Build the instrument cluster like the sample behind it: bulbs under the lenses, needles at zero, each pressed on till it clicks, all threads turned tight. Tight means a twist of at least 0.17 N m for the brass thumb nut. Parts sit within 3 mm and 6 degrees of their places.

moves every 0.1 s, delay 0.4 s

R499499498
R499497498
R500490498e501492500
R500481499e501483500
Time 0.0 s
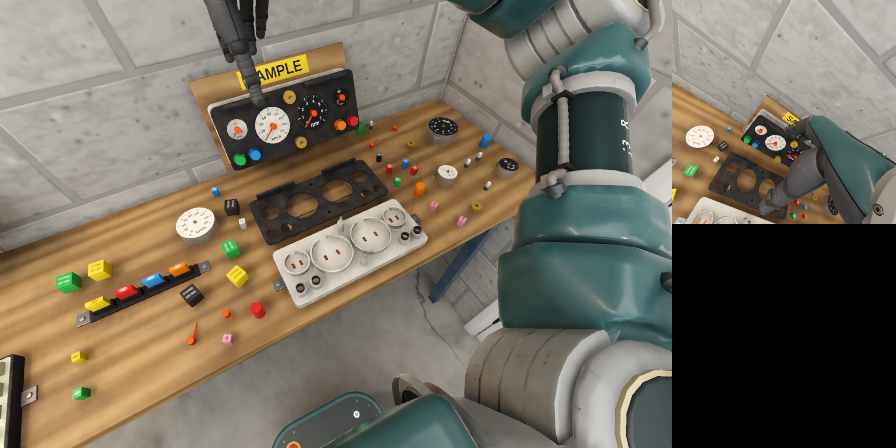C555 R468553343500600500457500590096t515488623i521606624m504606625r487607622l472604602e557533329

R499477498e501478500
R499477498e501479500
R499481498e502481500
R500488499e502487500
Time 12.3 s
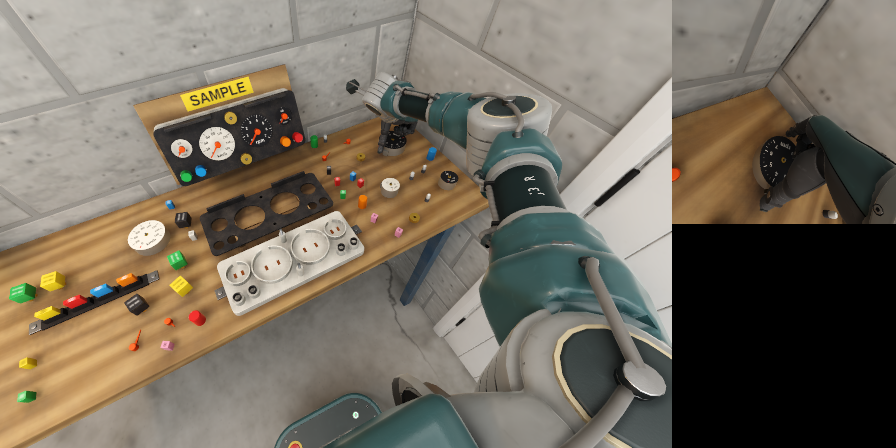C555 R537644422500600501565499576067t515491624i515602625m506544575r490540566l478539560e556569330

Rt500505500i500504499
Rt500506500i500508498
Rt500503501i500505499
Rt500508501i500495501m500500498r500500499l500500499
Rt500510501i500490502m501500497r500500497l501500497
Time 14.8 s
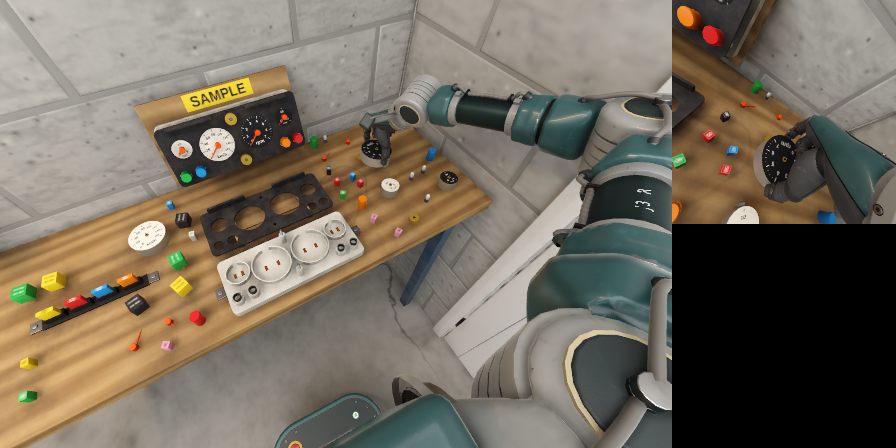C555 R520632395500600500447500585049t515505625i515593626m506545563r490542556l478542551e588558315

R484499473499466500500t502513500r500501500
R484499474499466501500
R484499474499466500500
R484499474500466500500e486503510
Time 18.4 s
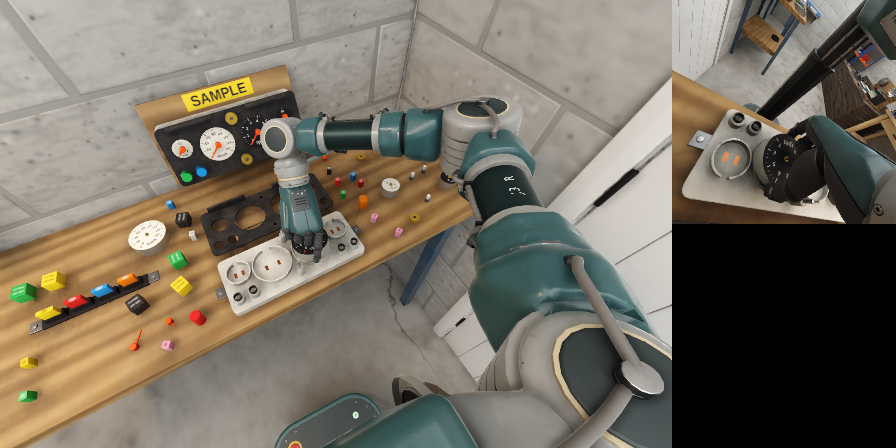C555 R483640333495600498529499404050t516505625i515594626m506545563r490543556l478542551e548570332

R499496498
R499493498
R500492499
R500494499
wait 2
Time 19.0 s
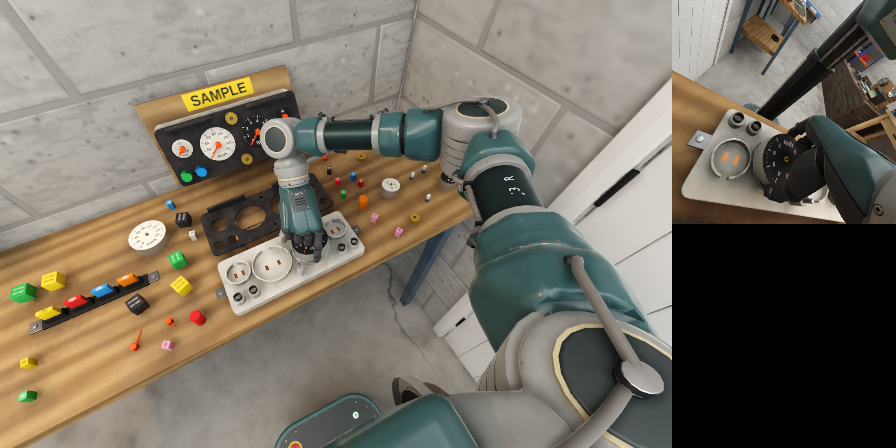C555 R483639333496600498529499404050t516505625i515594626m506545563r490543556l478542551e548570332

hold
hold
hold
hold
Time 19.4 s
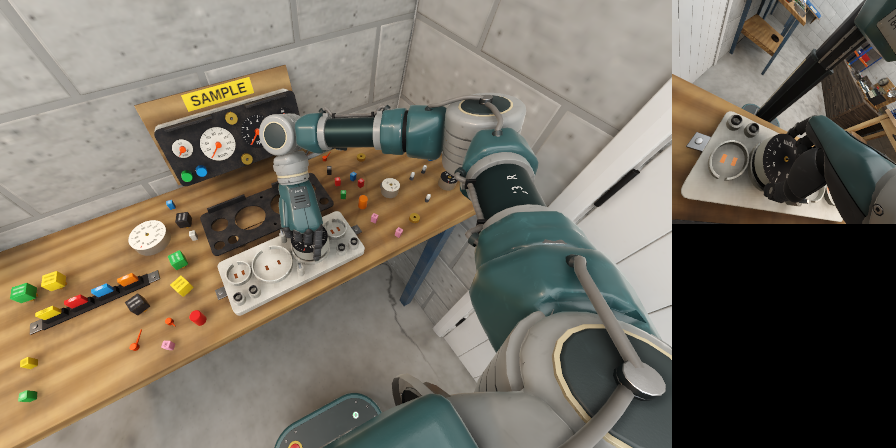C555 R483637333495600498529500404049t516505625i515594626m506545563r490543556l478542551e549569332

hold
R500500499503501502500
R500501499505501504500
R501503498506501506500
R500506497505501506500
R500507498503500503500
R499507499
R499505499
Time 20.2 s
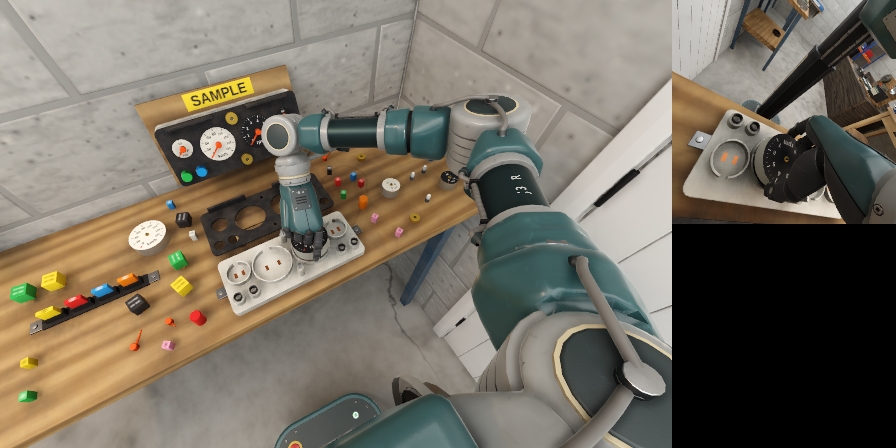C555 R483638333491600503528505404049t516505625i515594626m506545563r490543556l478542551e553569331

R500505499
hold
hold
R499503499
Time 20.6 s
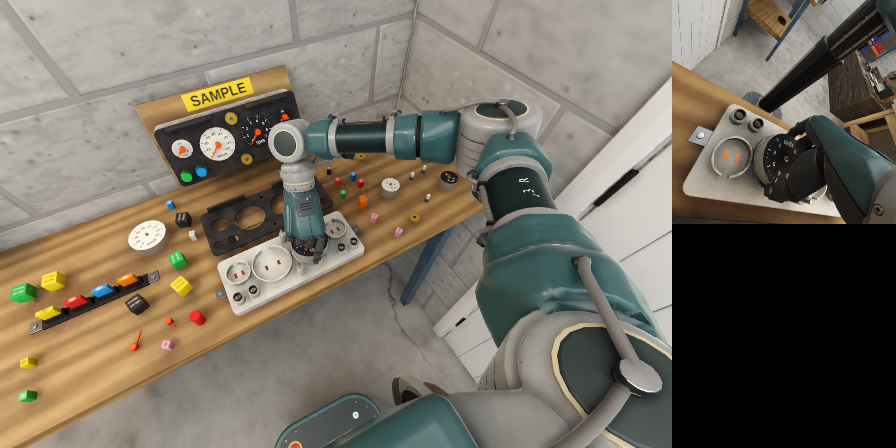C555 R483640333487599506527509404049t516505625i515595626m506545563r490543556l478542551e553570331

R499500499
R499496498t499512500i501487502
R500493498
R500492499
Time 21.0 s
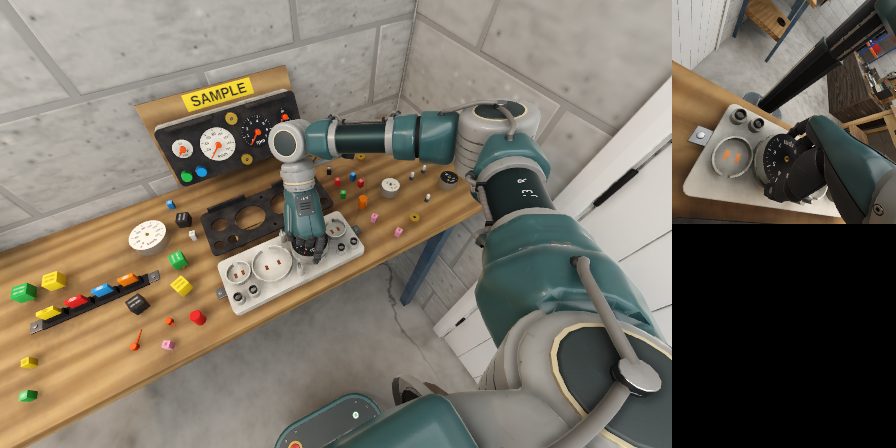C555 R483640334488599505527509404049t516505625i514595626m506545563r490543556l478542551e553571331

R500493499501500501500
hold
hold
hold
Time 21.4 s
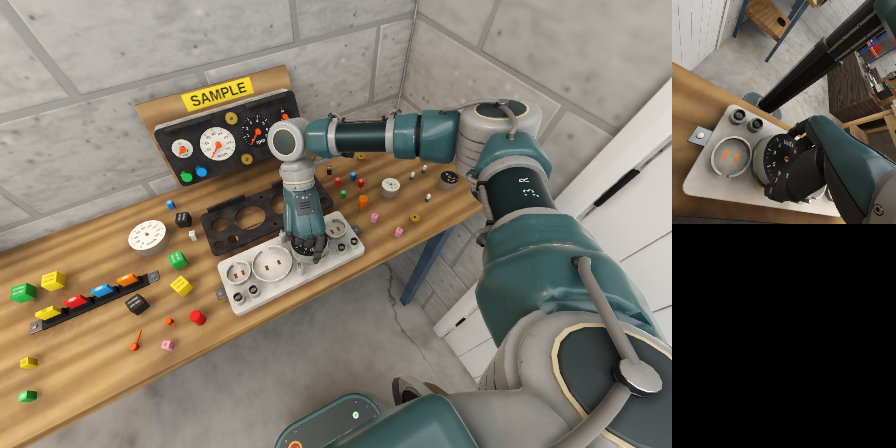C555 R483639333488599506527509404049t515505625i515595626m506545563r490543556l478542551e554570330

R499500499e498497501
R499502499500501500500t501512500i500486501
R500505498
R500507498
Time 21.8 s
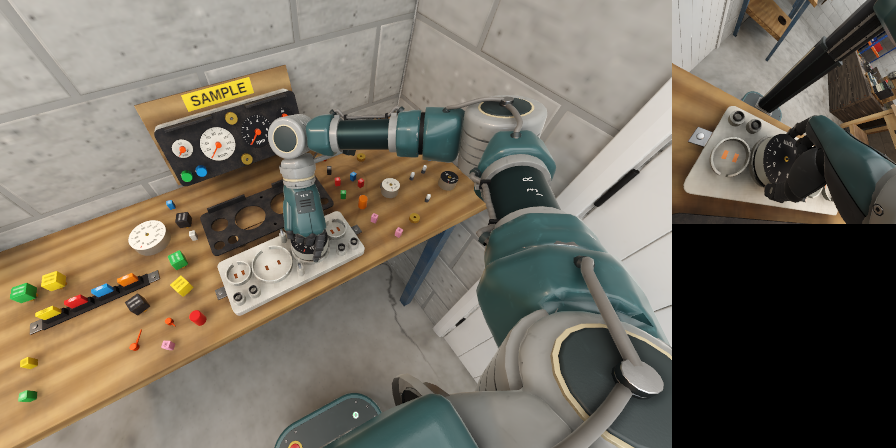C555 R483638333487599507527510404049t515505625i515594626m506545563r490543556l478542551e555569330

R500506499
R499504499
hold
hold
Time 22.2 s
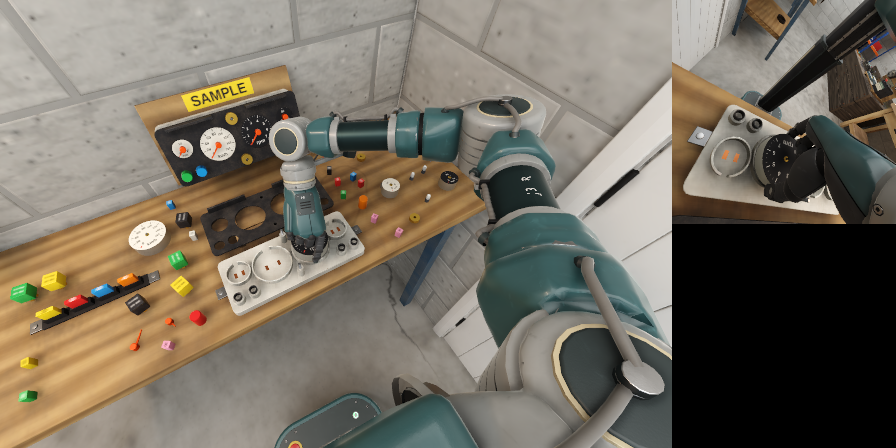C555 R483640333487599507526510404050t516505625i515594626m506545563r490543556l478542551e554569331

R499501499
R499499499
R499496499t498513499i502487501
R499494498
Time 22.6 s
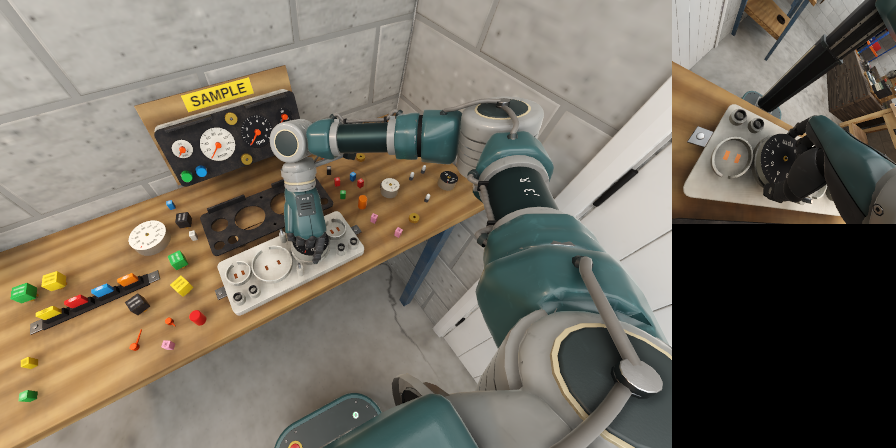C555 R483640333487599506526509404050t516505625i514594626m506545563r490543556l478542551e554570331

R499493498
R500494499501500500500
hold
R500498498
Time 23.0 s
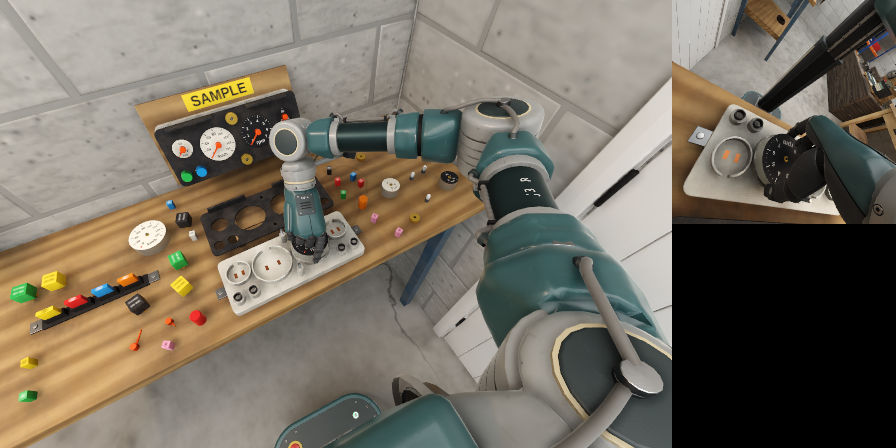C555 R483639333487599506526510404050t515505624i516594626m506545563r490543556l478542551e554569330

Rt502513500i500488501
hold
hold
R500501499500501500500
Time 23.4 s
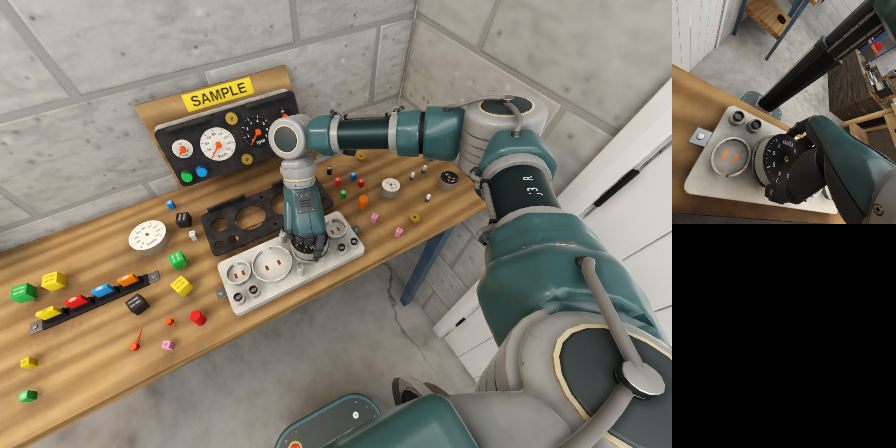C555 R483638333487599507526510404050t514505624i516594626m506545563r490543556l478542551e555569330

R500503498500502500500
R500506498500502500500
R500507498
R500506499
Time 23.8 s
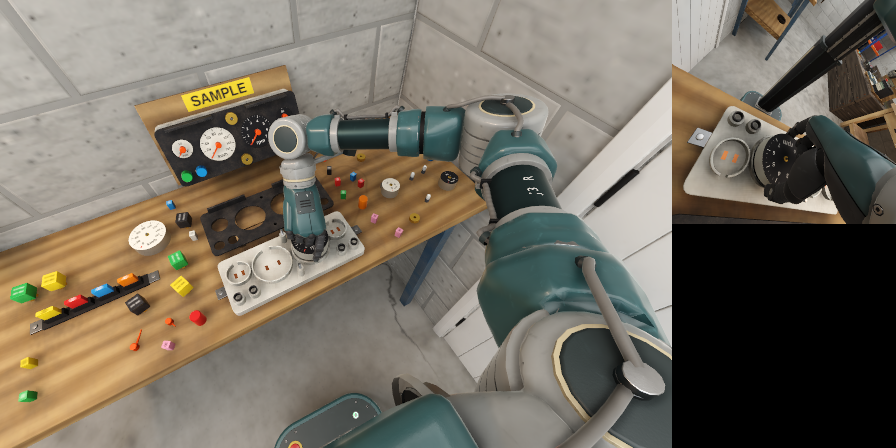C555 R483638333487599507526510404050t516505624i516594626m506545563r490543556l478542551e555569330

R500505499
hold
hold
R499502499
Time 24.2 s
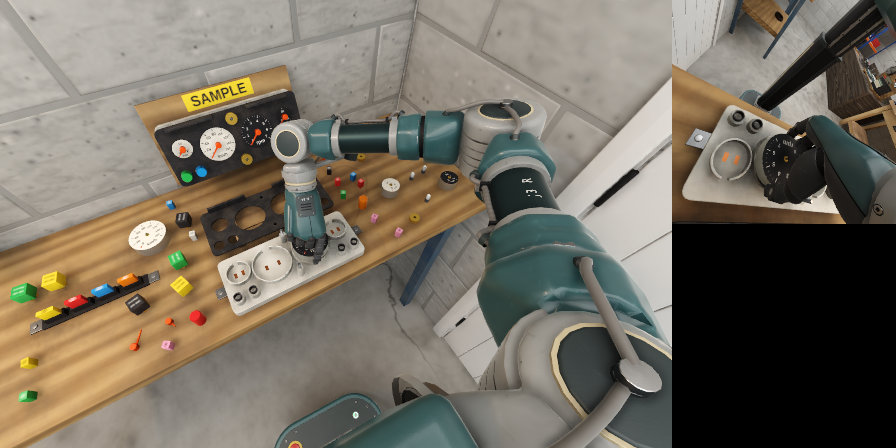C555 R483640333487599507524510403050t516505624i515594626m506545563r490543556l478542551e555570330

R500500499
R500497499
R500494499
R500493498
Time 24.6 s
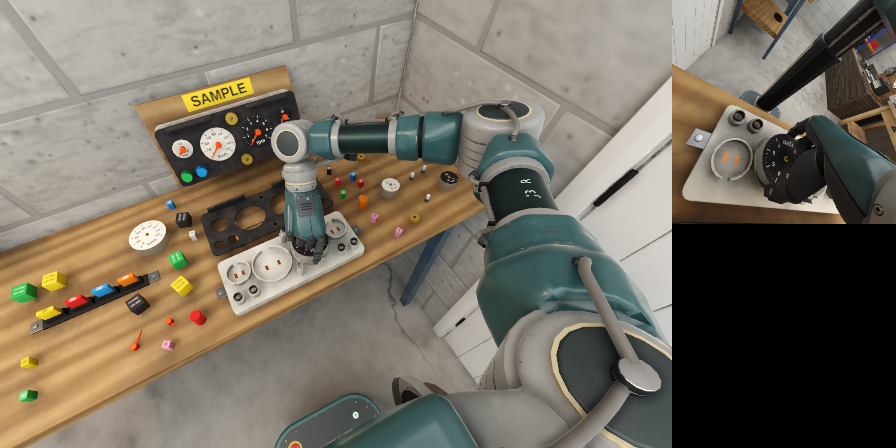C555 R483640333487599506524509403050t516505624i515594626m506545563r490543556l478542551e554570331

R500494498501501500500
hold
R499498499
hold
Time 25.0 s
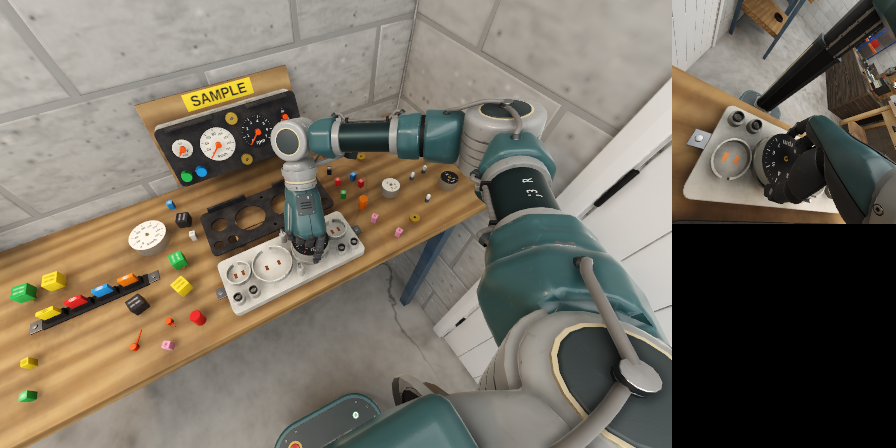C555 R483639333487599507524510403050t516505624i516594626m506545563r490543556l478542551e555570330

hold
R499500499500499499500
R498502499500498498500
R498504500498498498500
R498504501496499498500
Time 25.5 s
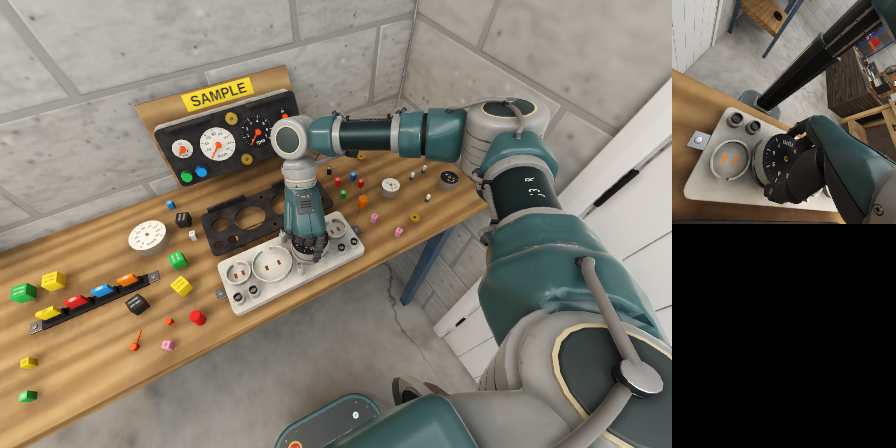C555 R483638333487599507523510403050t516505624i516594626m506545563r490543556l478542551e555569330

R498503501495500498500
R499502501496500499500
hold
hold
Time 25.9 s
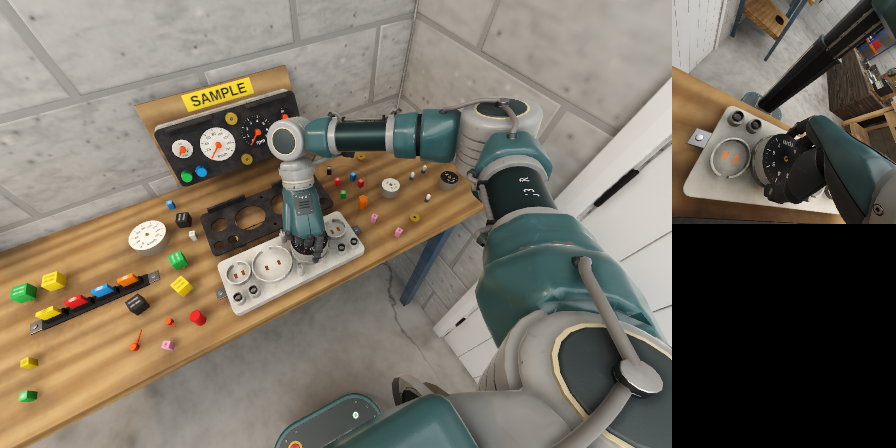C555 R483640333489599505526508404050t516505624i516594626m506545563r490543556l478542551e552571331

Ri499486501
hold
R499500499500500499500t501509500i500490501
Rt500503500i501497501
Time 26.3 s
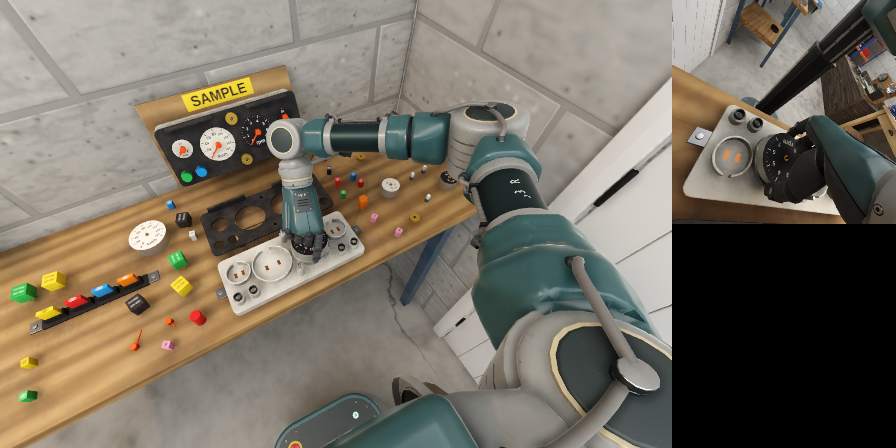C555 R483641334491600500526503403049t516506624i516595626m506545563r490543556l478542551e551571331

R499499499500500500500t500499500i501500500
Ri500501500
Rt499498500i500501500
Rt499497500i500501500
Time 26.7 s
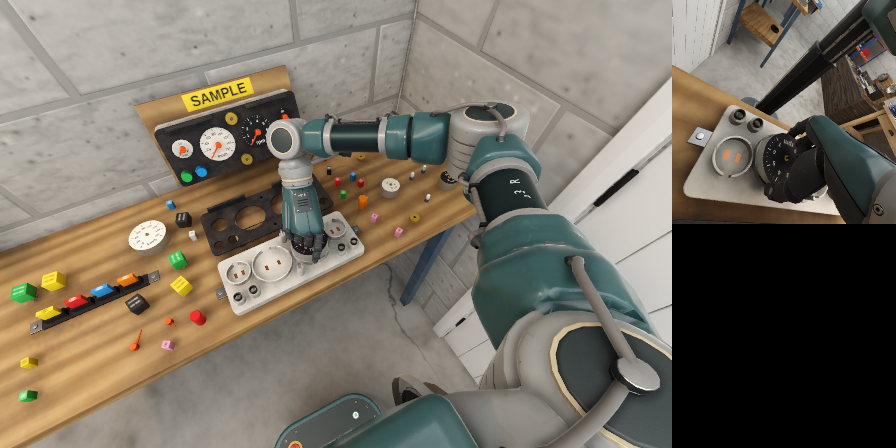C555 R482641334491600500526502403049t517506624i515595626m506545563r490543556l478542551e550572331

Rt499493500i500504500m500499502r500499501l500499501
Rt500491500i500505499m500499506r500497503l501497503
Rt500493500m500498507r500498506l500499504
Ri499500500m500499507r500499504l501498504
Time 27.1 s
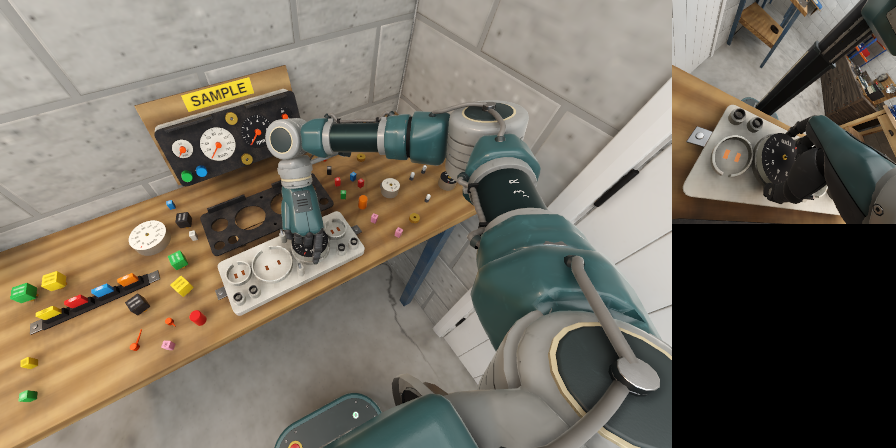C555 R483641334491600500526502403053t516504625i516598626m506545563r490543556l478542551e550571331

R500499498i499498501m500500505r500500503l501499505
R500494498i500497501m500501504r500500502e501494501
R500489499r500500502l500501503
R500486499i500499500r500500502l500500502
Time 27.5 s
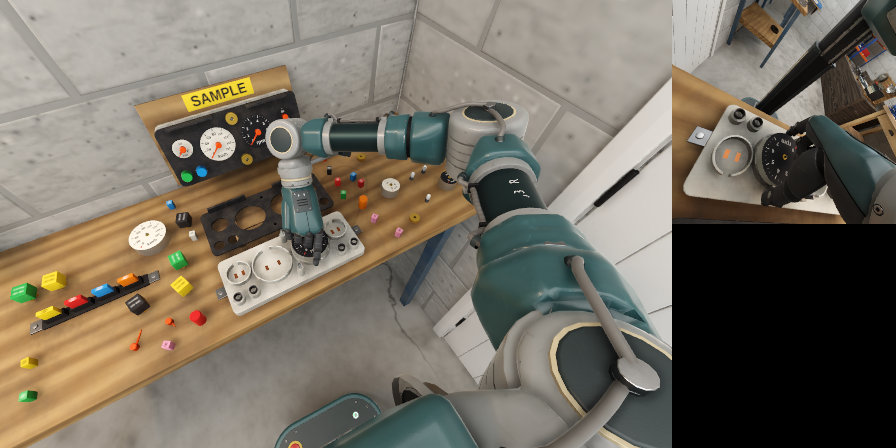C555 R483641334491600500526502403063t515494625i516603625m506543569r490540560l478540554e550571331

R499486498r500500502
R499491499r500500502
hold
hold
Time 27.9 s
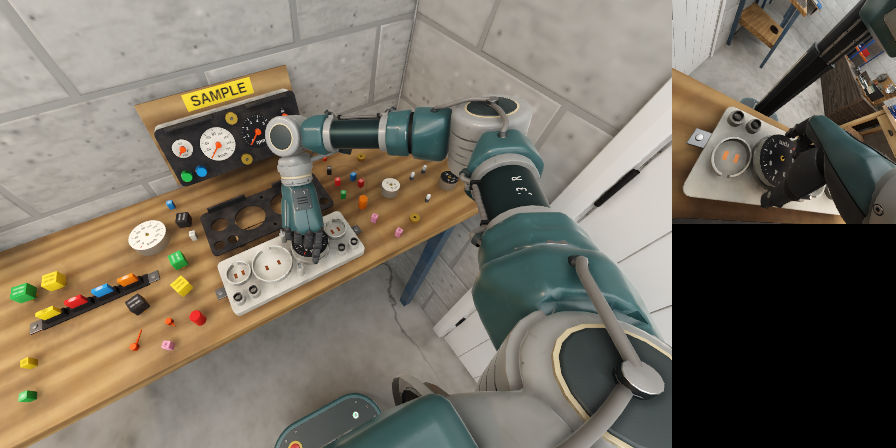C555 R483637334491600500526502403062t515494624i515599626m506544574r490540563l478539559e551569331

hold
R496496498500502500500t500497499i500508498
R490492499500506500500
R478489500500515499500
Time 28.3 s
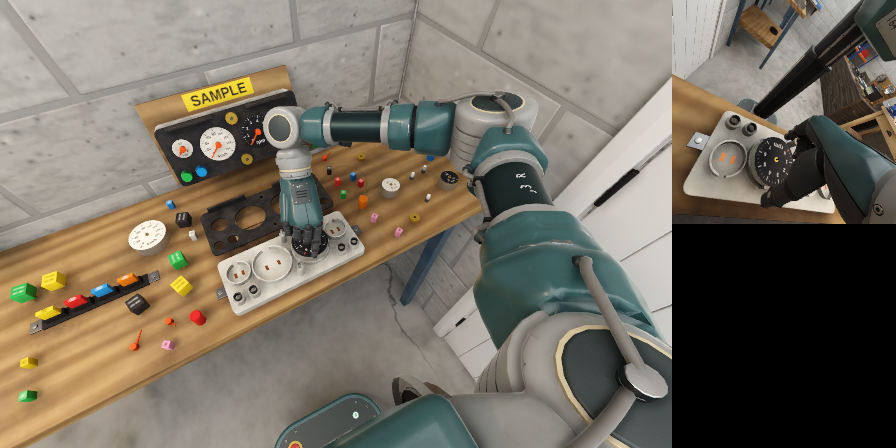C555 R483635334491600500526502403060t515494625i515595627m506544574r490540566l478539560e551568331

R465487501500523499500t500499500
R456486501501530499500e481496504
R452488502501533499500e482496503
R450491502500535499500e481499502
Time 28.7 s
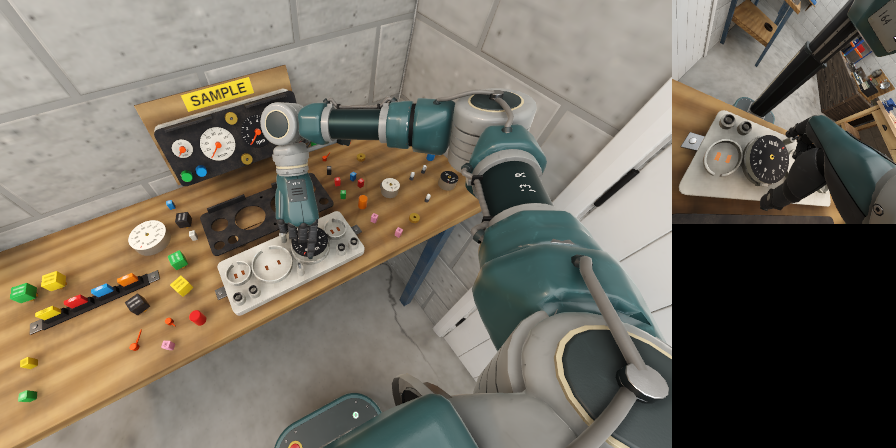C555 R478632334492600501515502401067t515491624i515602625m506544574r490540566l478539560e549568332

R449494502500535500500e482501501
R449497502500535500500e480500501
R450499502500535500500e479498501
R450499503500535500500e479497500
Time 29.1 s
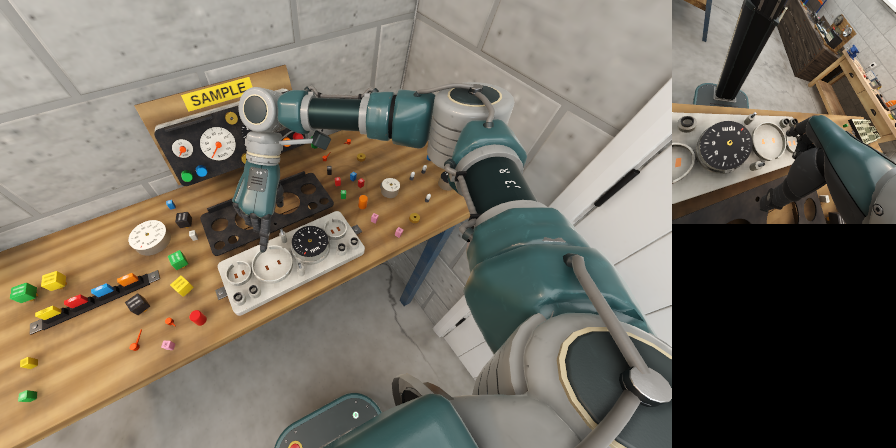C555 R458627335496600503468502405067t515491624i515603625m506544574r490540566l478539560e541566333

R450500503500535500500e474494500
R449501503500535501500
R449501502500535501500
R450504503500535501500
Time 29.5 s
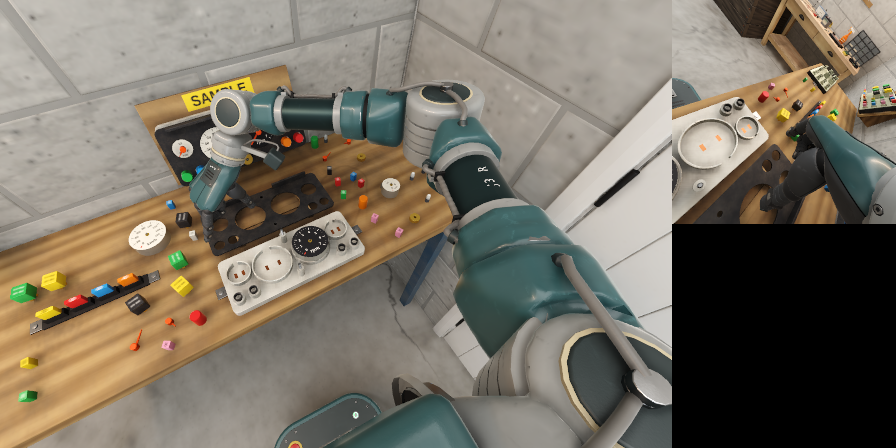C555 R436626337499600503425501434067t515491624i515603625m506544574r490540566l478539560e532565334

R450507503500536501500e458486492
R450512503500536501500e451486487
R451516503501534501500
R458519503501530501500
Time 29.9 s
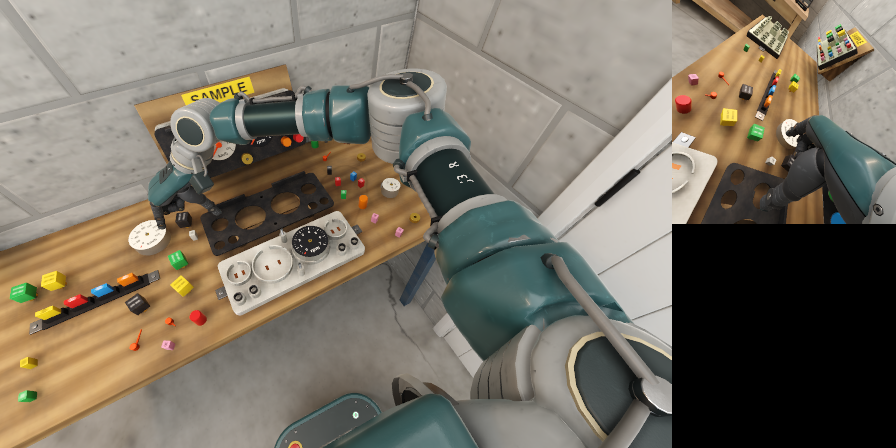C555 R415627338501600501402501481067t515491624i515603625m506544574r490540566l478539560e518561332

R467520502501524502500
R480516501501515501500e476517485
R492511500501507500500e489518492
R499506500e496511497
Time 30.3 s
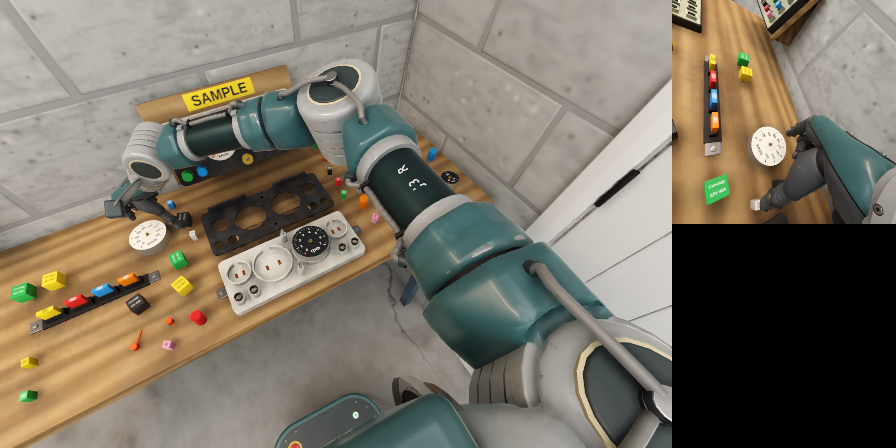C555 R395633340500600499405501530067t515491624i515603625m506544574r490540566l478539560e497558325

Re498502498
hold
hold
hold
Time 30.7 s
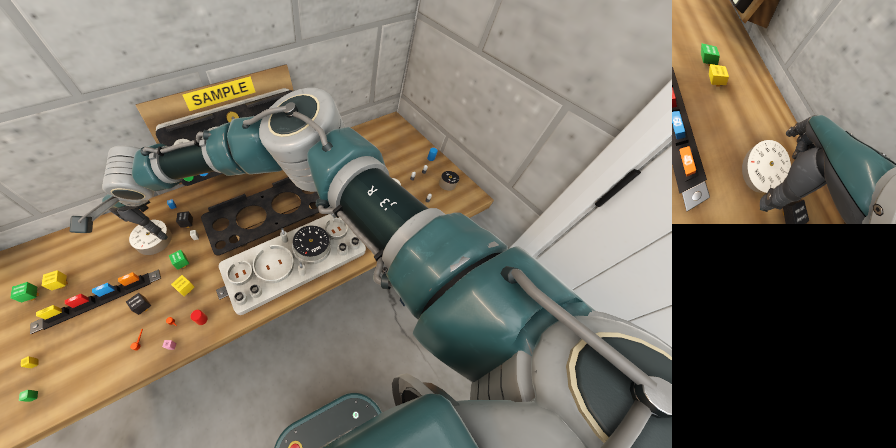C555 R389638340500600499410500543067t515491624i515603625m506544574r490540566l478539560e491563321

R500500499
R500501498
R501502495e502506500
R502505493500500501500e504512501
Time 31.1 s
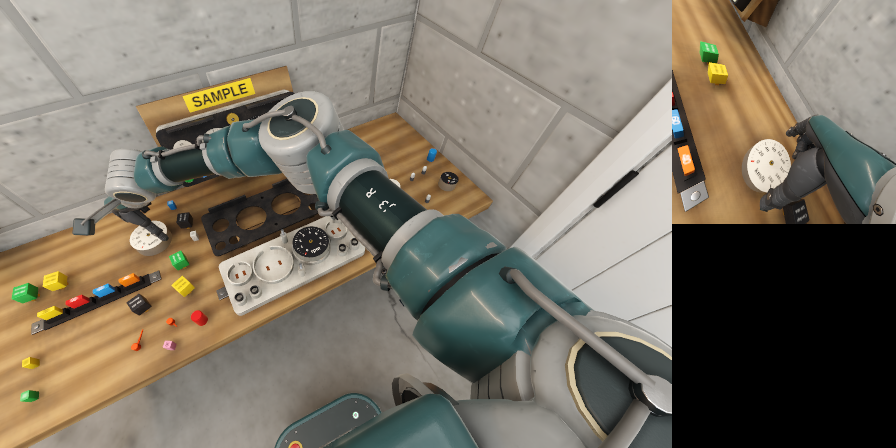C555 R389639340499600499410500543067t515491624i515603625m506544574r490540566l478539560e490564321

R502510494e504517500
R501512496e502518498
R500511497e500516497
R500507499e499510497
Re499506497
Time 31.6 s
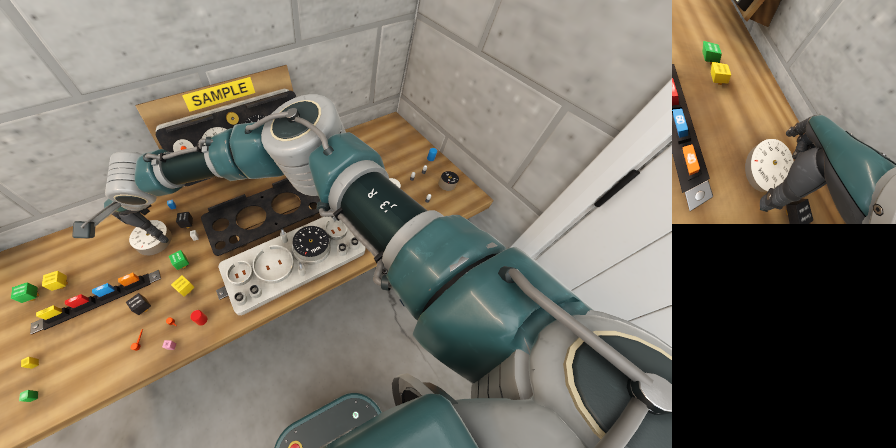C555 R389641339499600499410499543067t515491624i515603625m506544574r490540566l478539560e492568322

hold
hold
hold
Rt500507501i500495501
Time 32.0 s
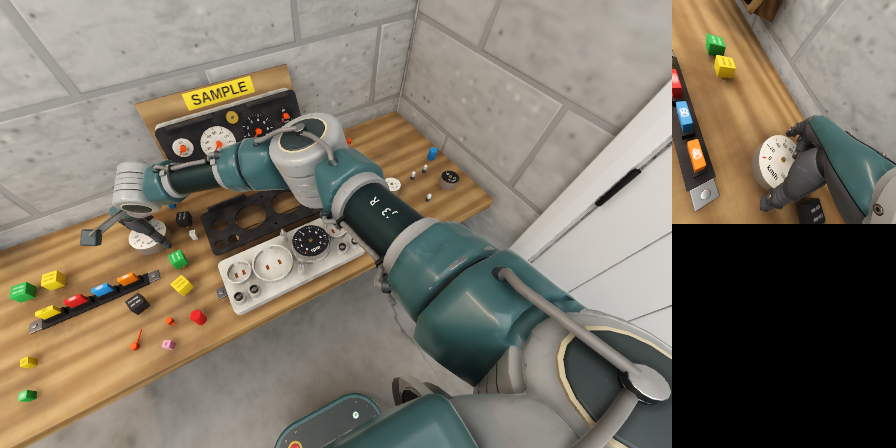C555 R389644338498600499410499543067t515491624i515603625m506544574r490540566l478539560e492571321

hold
Ri500495500
Rt500503500i500496500
Rt500503500i500496500
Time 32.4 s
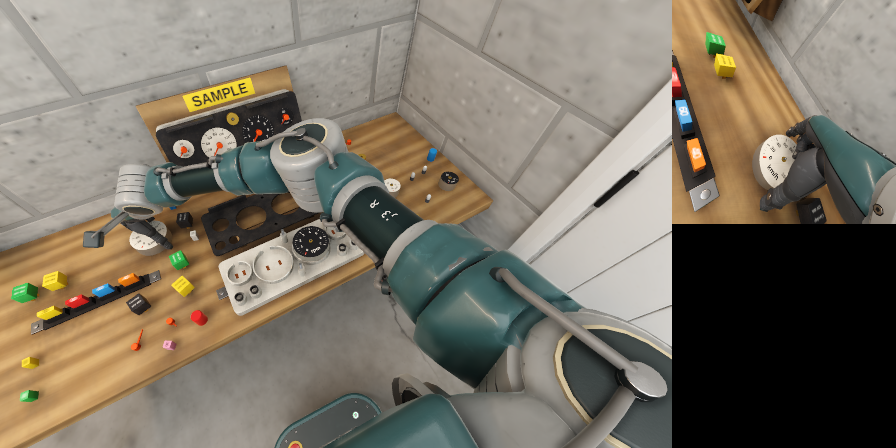C555 R389645338499600499410499543065t515493624i515601625m506544574r490540566l478539560e492572321

Rt500503500i500496500
Rt500503500i500496500
Rt500499500i500501500
Rt500505501i500495501m500500499l501500499
Rt500511501i500489501m500500497r500500497l501500497
Rt500515500i501485500
Rm500500497r500500497l501500497
R502497499m500500497r500500497l501501497
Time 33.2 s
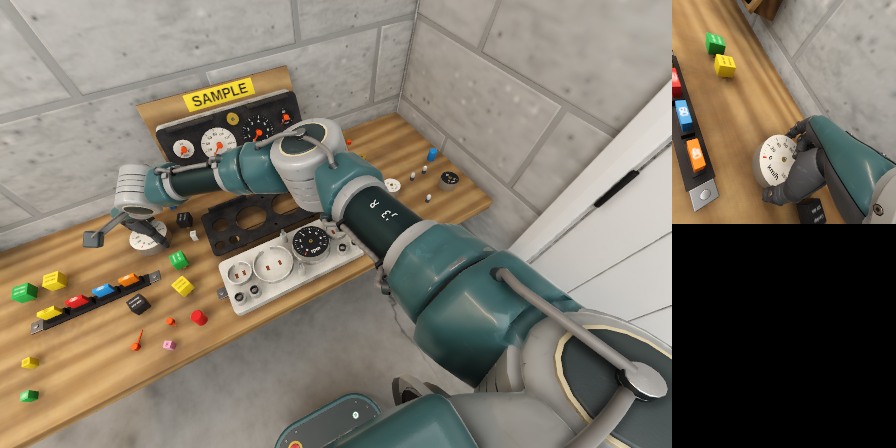C555 R389645338498600499410499543053t515500625i515593626m506544574r490540566l479539559e492572321

R503492498i500487501m500500497
R509484497501501500500m500500497r500500497l500500498
R518475494500502500500m500500497r500501497l500500498
R530470491500503500500
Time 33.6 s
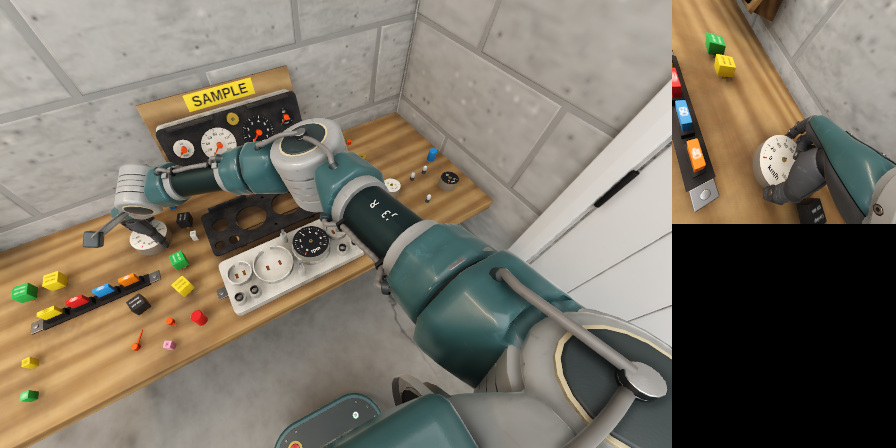C555 R390645338499600499410499543051t515502625i516591626m506544570r490540562l479539555e492572321

R540469489500504500500m500500497r500501498l500501498e539476520
R547475487500504500500e544479518
R550484486499504500500e544487514
R552491485499505499500m500501498r500501499l500501499e547491511
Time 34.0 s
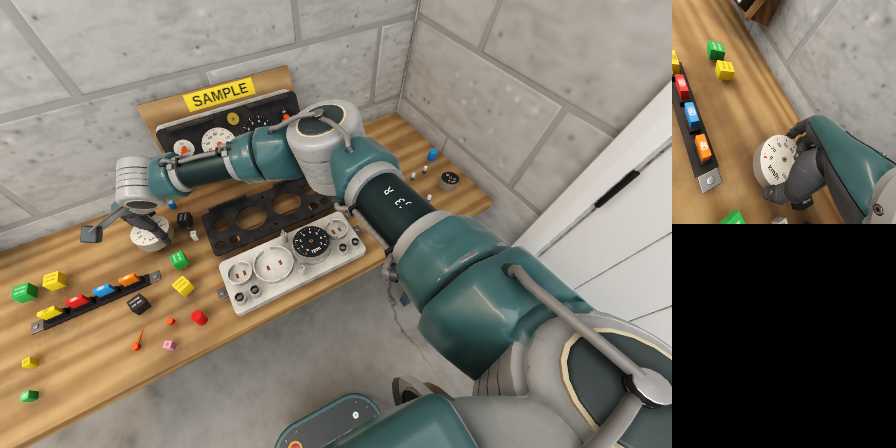C555 R397636336498600500411499546051t515502625i515591626m506544566r490541558l479540553e501566327

R554496485499505499500e545496507
R554499485500505499500e547499505
R554502485500505499500r499501499l500501500e548500502
R554506485499505499500e548503499
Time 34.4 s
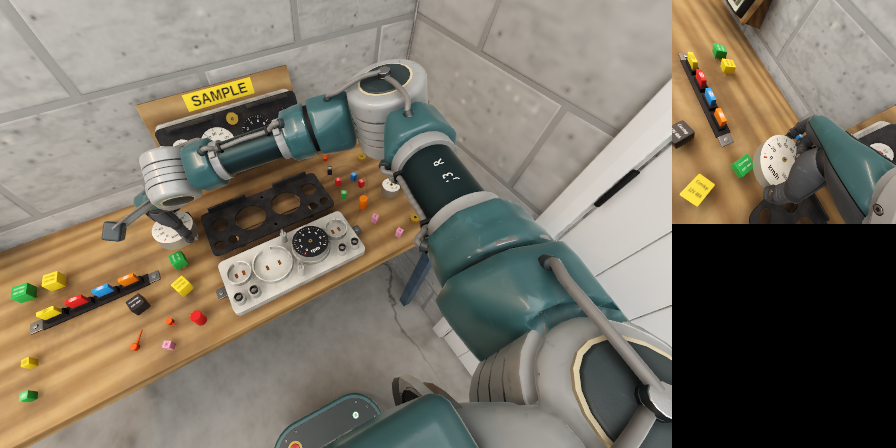C555 R418627331498600500414498551051t515502625i515591626m506544563r490541557l478541551e521558333

R553508485499505500500e547506495
R549514485499504499500e543509493
R543515487500503499500e537510491
R532515491500503499500e529510492
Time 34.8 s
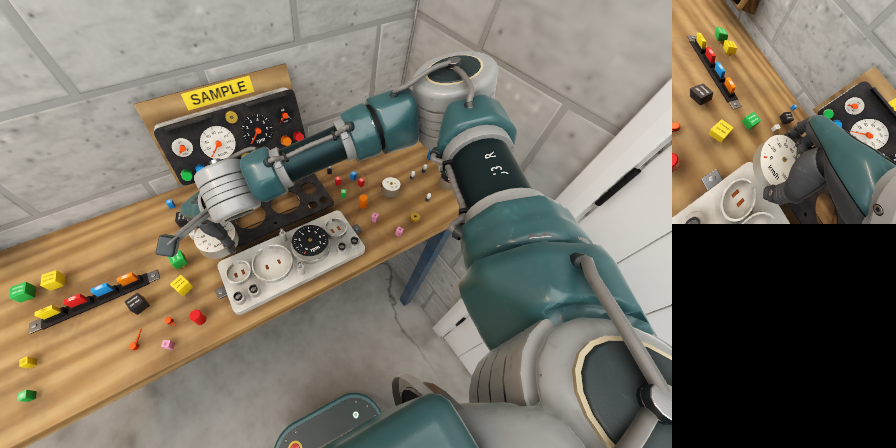C555 R442628326498600500418498558051t515502625i515591626m506545562r490542556l478542551e541558334

R518511494e515505495
R507506497
R501502498
hold
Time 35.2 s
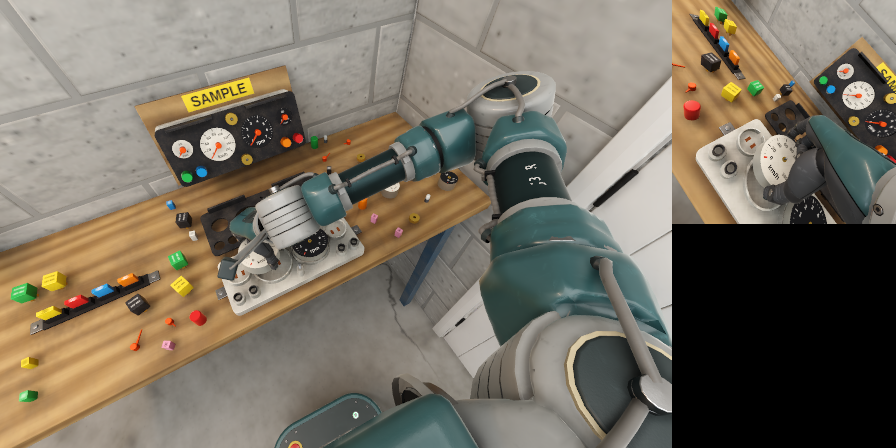C555 R461635321498600499422499563051t515502625i515591626m506545562r490542556l478542551e557563331

hold
hold
R499501500
R499504500
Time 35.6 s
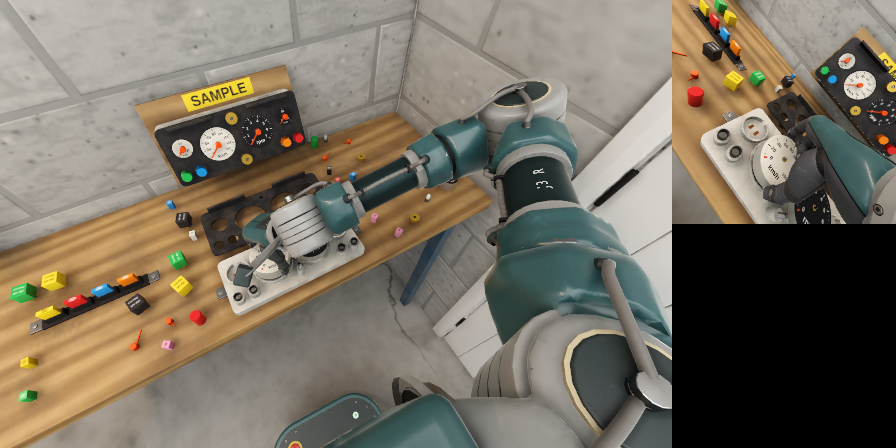C555 R462636320498600499422499563051t515502625i515591626m506545562r490542556l478542551e559564330

R500507500
R500508499
R500507499
R499505498
hold
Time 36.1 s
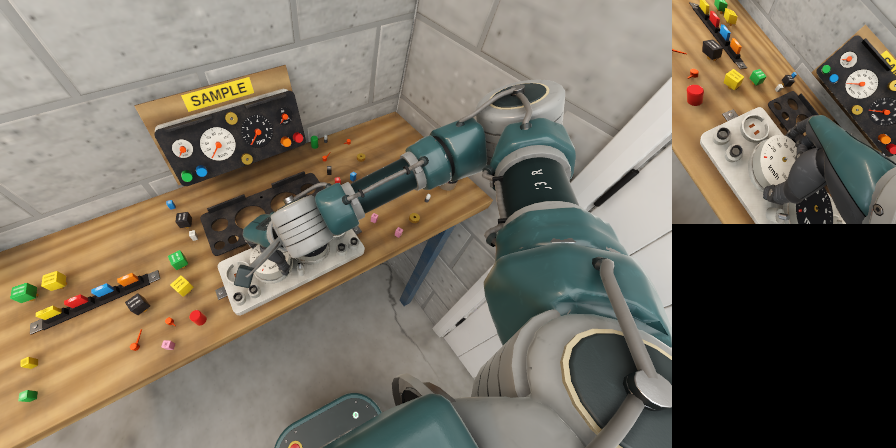C555 R462638321499600499422499563051t515502625i515591626m506545562r490542556l478542551e559565330

hold
hold
R500500499t500506501i500493501
Rt499500500i500499500
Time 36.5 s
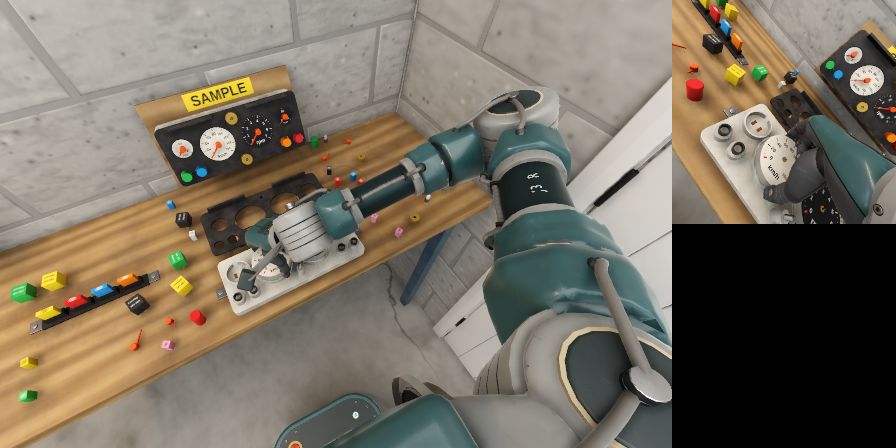C555 R462641321498600499422499563051t515502625i515591626m506545562r490542556l478542551e559567330

Rt500499500i500501500
Rt500499500i500502500
Rt500498500i500502500
Rt500498500i500502500
Rt500497500i500503500
Rt500497500m500499503r500499502l500499502
Rt500497500i500502500m500498507r500499504l500499503
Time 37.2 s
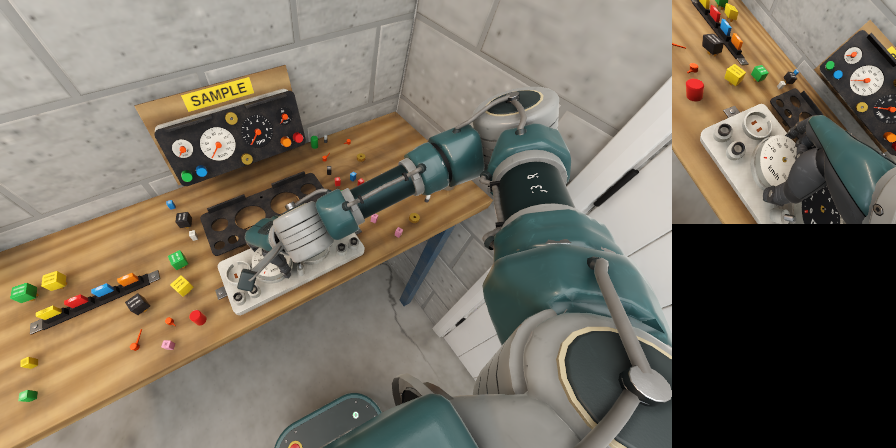C555 R462641321498600499422499563057t515498625i515595626m506545562r490542556l478542551e559567330

Ri500502500m500499508r501497505l501498505
R499497499m500500506r500499506l501499503
R499491499m500500505l501498503
R500487499r500501503l501499503
R500486498r500500502
R500489498r500500502l500500502
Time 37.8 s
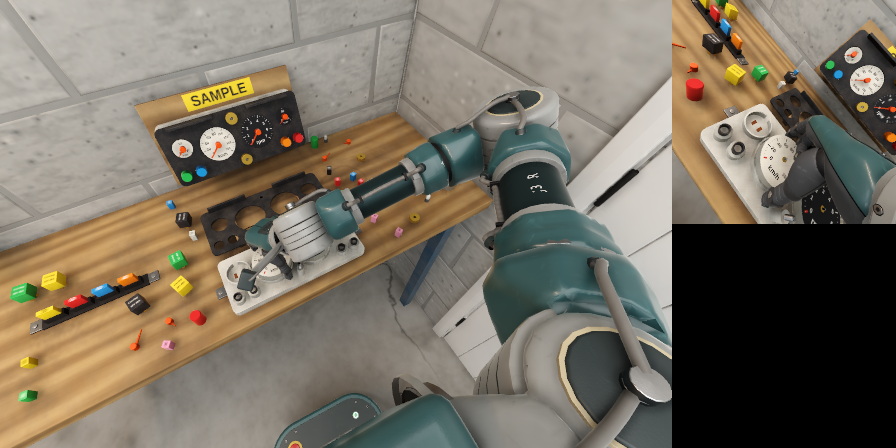C555 R462641321499600499422499563062t515495625i515599626m506543570r490540561l478540555e559566330

hold
hold
R499500499
hold
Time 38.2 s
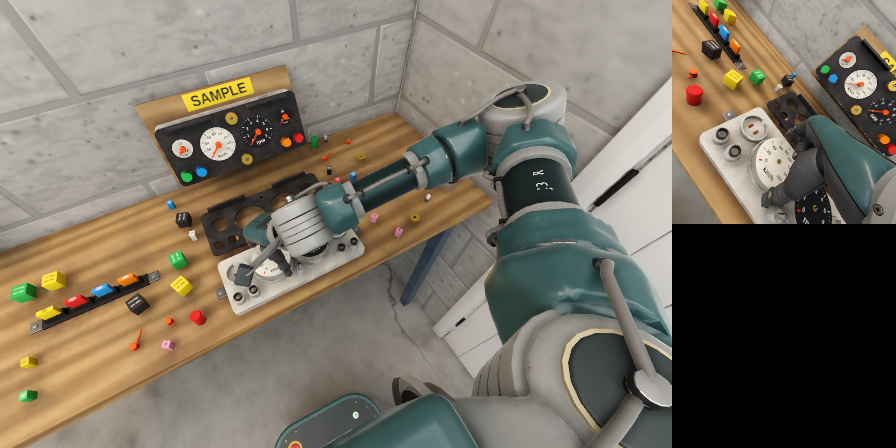C555 R462636321498600499422499563062t515494625i515599626m506543574r490540565l479539558e559564330

hold
R500495498t500502500
R500490499t500508500i500495500
R503484501t500511500i500491500e505487499
R508481504500501500500t500510499i500491499
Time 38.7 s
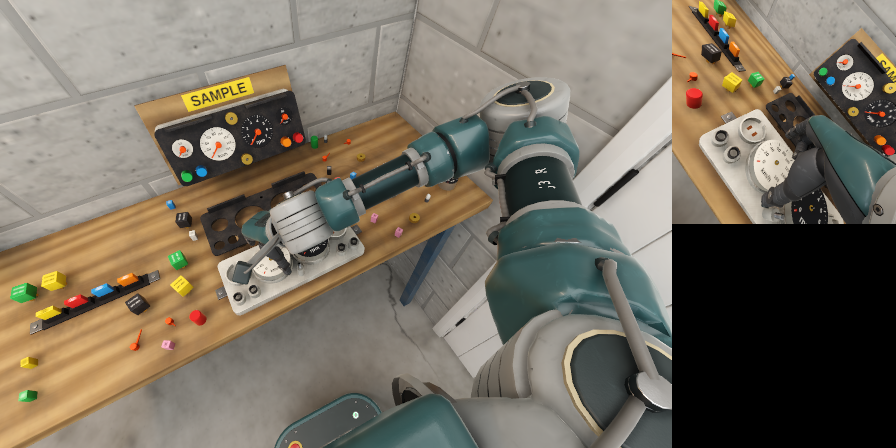C555 R462635321499600499422499563062t515494625i515599626m506543574r490540566l478539559e559564330

R520483510500503500500t500503499i500493499
R532488516500505500500t500502500i500497500
R541492522500506500500t500504500i500497500
R545494525500507500500t500501500i500499500e547491474
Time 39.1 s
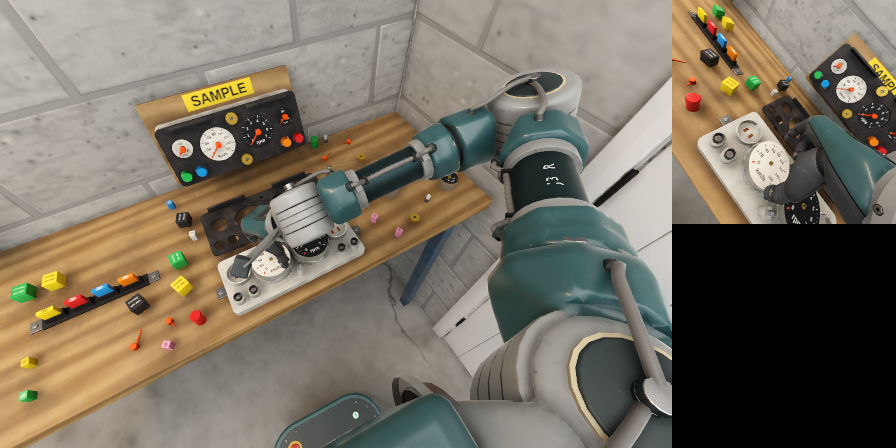C555 R464629322498600499422499563046t515506625i515590626m506543574r490540566l478539559e562559330

R546495525500507500500
R546496525500507500500t500499500
R547498526500507500500
R547499526500507500500
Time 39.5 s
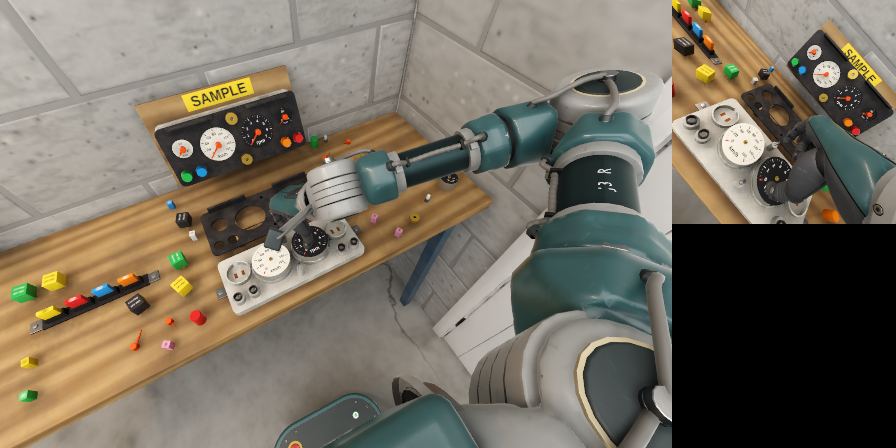C555 R481625332498600500428499570040t515509624i515585625m506543574r490540566l478539559e580556321

R547500526500507499500
R547500526500507499500
R546500526500507500500
R546500526500507500500
